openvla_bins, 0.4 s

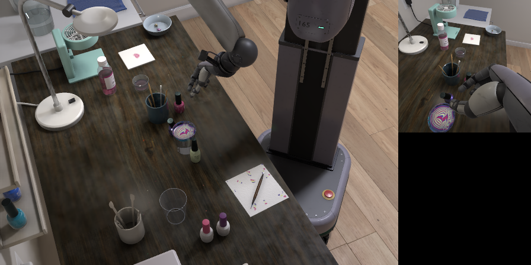R -20 -113 1320, -54 77 35, -22 -53 82, 9, tips 13 24 104, 13 54 105, 5 37 62, -9 34 55. Camera 1120, -5 -65 -76

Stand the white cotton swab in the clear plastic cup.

101 106 168 129 177 150 30 128 128 128 128 128 128 128 128 128 128 128 128
